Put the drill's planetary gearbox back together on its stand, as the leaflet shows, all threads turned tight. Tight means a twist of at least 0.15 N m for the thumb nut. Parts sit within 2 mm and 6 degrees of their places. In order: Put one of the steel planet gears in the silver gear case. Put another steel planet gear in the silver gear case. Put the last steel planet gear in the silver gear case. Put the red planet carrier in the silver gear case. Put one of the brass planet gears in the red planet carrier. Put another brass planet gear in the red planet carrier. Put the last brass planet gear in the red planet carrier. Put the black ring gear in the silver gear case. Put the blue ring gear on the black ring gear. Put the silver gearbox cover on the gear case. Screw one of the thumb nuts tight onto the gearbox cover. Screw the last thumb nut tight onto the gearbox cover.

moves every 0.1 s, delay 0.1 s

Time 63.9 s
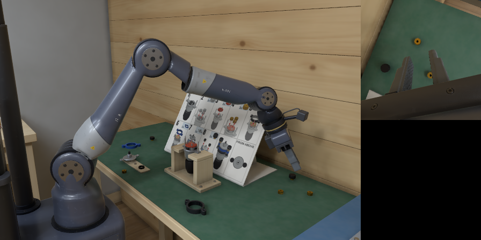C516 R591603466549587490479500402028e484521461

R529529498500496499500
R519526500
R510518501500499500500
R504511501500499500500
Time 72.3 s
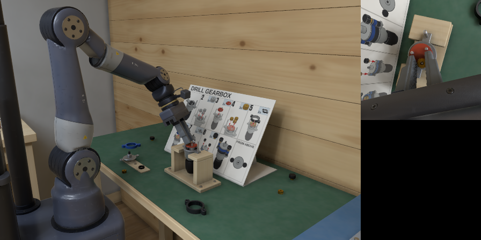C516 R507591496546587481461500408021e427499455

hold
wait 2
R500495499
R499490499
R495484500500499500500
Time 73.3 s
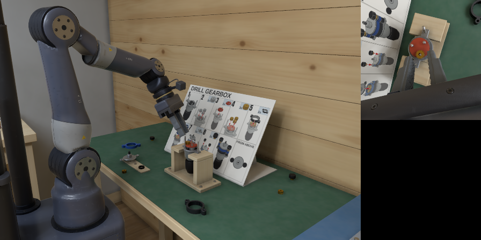C516 R498584497547587484468500405028e419499447

R452518508501488502500
R452523508500486502500
R452526509500484503500
R454527509501484503500
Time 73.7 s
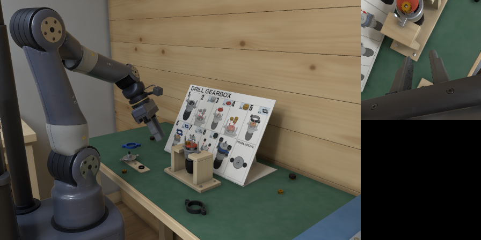C516 R480590501547588492484500401028e417500439

R454529508501483503500
R456531508500482503500
R459531508500482503500
R467531506500485503500
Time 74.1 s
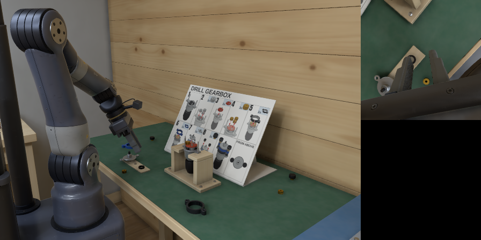C516 R458604505544589506513500401028e423501436

R477528504500490502500
R486521502500494502500
R494513501
R498506500500499501500
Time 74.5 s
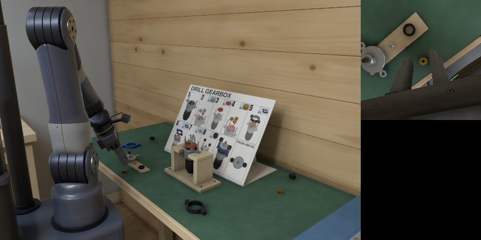C516 R449615507541590511526500403028e425499444

hold
hold
hold
R502504500
R504508501
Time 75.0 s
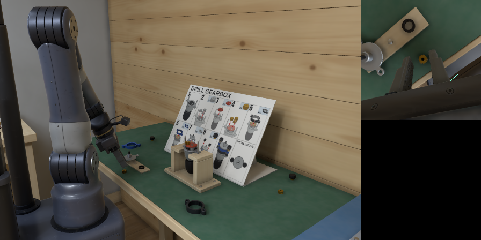C516 R449616507541591512527500404028e425499445

R504511501
R503512500
R501510499
R500506500
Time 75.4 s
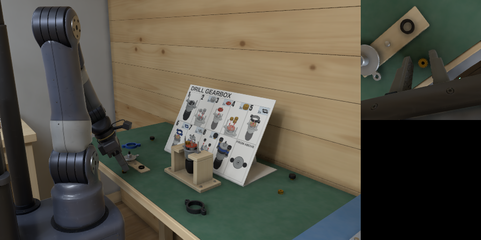C516 R451621507541591511527500404028e425499452

R500503500
hold
hold
R501499500500500500472
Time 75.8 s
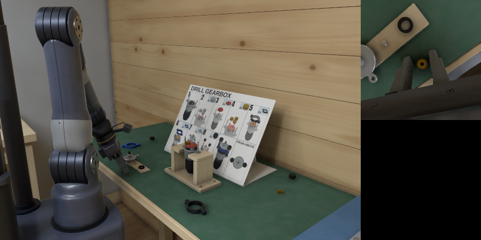C516 R450622507541591511527500404028e425499453

hold
hold
hold
hold
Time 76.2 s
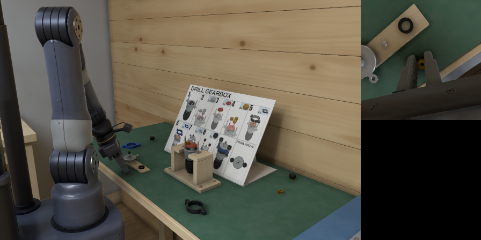C516 R451622507541591511527500404014e425499453

R500500499
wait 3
R500497500
R501492500
R502483499500502500500
